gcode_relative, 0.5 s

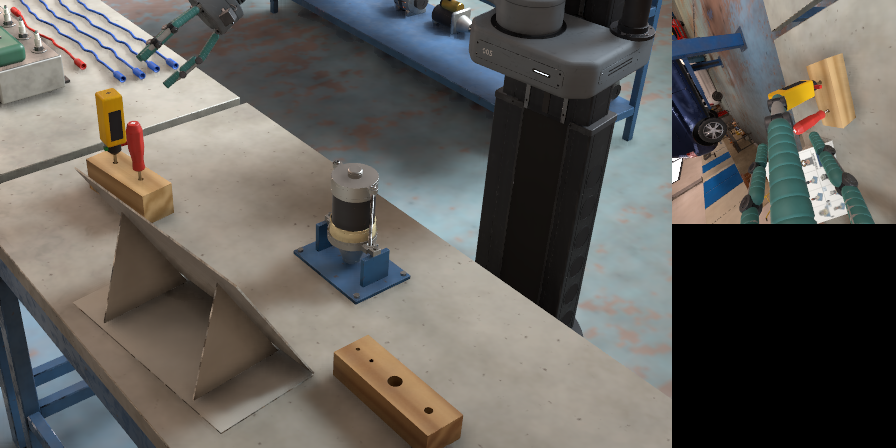R 677 -444 1068, 83 -17 -53, -55 -38 -74, 77. Base. Camera 1743 1045 1953, -60 -56 -57, -69 72 2

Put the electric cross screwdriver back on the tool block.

M2
